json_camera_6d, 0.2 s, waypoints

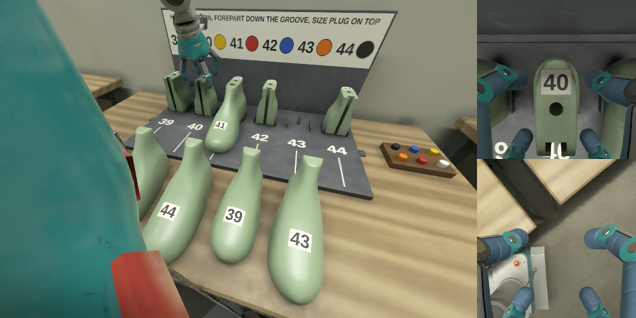R 443 160 -45, 25 57 78, -14 82 -55, 65, tips 0 -40 123, 39 0 123, 0 39 123, -39 0 123. L -109 -253 538, 10 45 89, 86 -48 15, 66, tips 0 40 123, 40 0 123, 0 -40 123, -40 0 123. Base. Head 51 43. Camera 312, 0 -73 -68
{"right": {"position": [0.443, 0.160, -0.045], "rotation": [0.957, -0.026, -0.290, -0.144, 0.822, -0.550], "gripper": 0.065, "thumb": [0.000, -0.040, 0.123], "index": [0.039, 0.000, 0.123], "middle": [0.000, 0.039, 0.123], "ring": [-0.039, 0.000, 0.123]}, "left": {"position": [-0.109, -0.253, 0.538], "rotation": [-0.496, -0.750, 0.438, 0.863, -0.482, 0.153], "gripper": 0.066, "thumb": [0.000, 0.040, 0.123], "index": [0.040, 0.000, 0.123], "middle": [0.000, -0.040, 0.123], "ring": [-0.040, 0.000, 0.123]}, "base": [0.000, 0.000, 0.000], "head": [0.890, 0.749]}

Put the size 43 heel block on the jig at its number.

{"right": {"position": [0.443, 0.160, -0.045], "rotation": [0.957, -0.026, -0.290, -0.144, 0.823, -0.550], "gripper": 0.066, "thumb": [0.000, -0.039, 0.123], "index": [0.040, 0.000, 0.123], "middle": [0.000, 0.040, 0.123], "ring": [-0.040, 0.000, 0.123]}, "left": {"position": [-0.118, -0.280, 0.506], "rotation": [-0.499, -0.749, 0.436, 0.861, -0.484, 0.156], "gripper": 0.066, "thumb": [0.000, 0.039, 0.123], "index": [0.041, 0.000, 0.123], "middle": [0.000, -0.040, 0.123], "ring": [-0.041, 0.000, 0.123]}, "base": [0.000, 0.000, 0.000], "head": [0.890, 0.749]}
